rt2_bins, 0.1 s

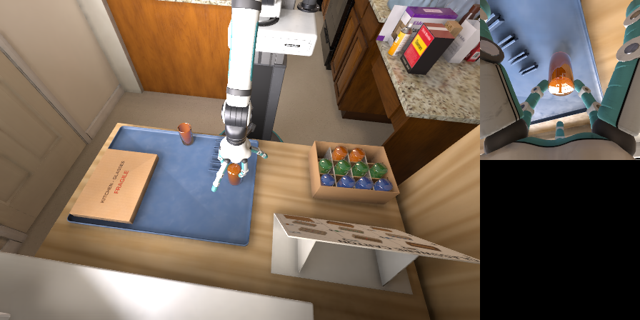R 576 -18 894, 4 -2 -100, 98 18 4, 158, tips 0 -118 127, 111 -36 129, 20 26 154, -69 95 129, -28 -9 153. Base. Camera 986 47 1552, -56 -6 -83, -14 99 2

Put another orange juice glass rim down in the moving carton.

0 128 128 139 128 128 128 0 128 128 128 128 128 128 128 128 128 128 128 128 128 128 128 128 128 128
